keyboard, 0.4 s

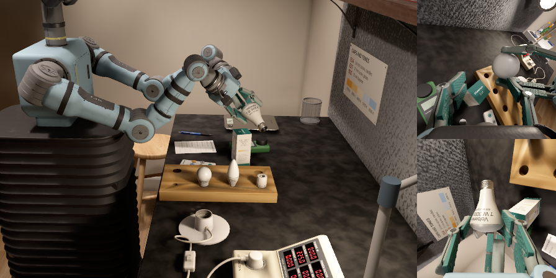R 136 430 1209, 72 63 29, -67 74 5, 60. L 124 446 1271, 46 59 -66, -49 -45 -74, 82. Camera 646, 1 40 91, 100 -2 0

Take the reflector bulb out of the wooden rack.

R> r1 x4 L> a3 r13 s9 k2 e1 l2
